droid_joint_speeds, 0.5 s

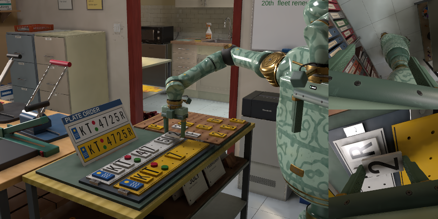R joints 51 97 -71 98 -109 76 126, 316 -574 76, 1 1 -100, -56 83 1, 75. L joints 138 59 -107 119 160 -121 100, 364 266 357, 0 0 -100, 0 -100 0, 110. Torso joints 374. Base. Camera 939 810 629, -37 -89 -28, -92 38 -1

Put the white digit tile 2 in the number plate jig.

[0.13, -0.58, 0.21, -0.52, -0.38, 0.44, -0.15, 0.41, 0.00, 0.00, 0.00, 0.00, 0.00, 0.00, 0.00, 0.00, 0.000, 0.000, 0.000, 0.000]
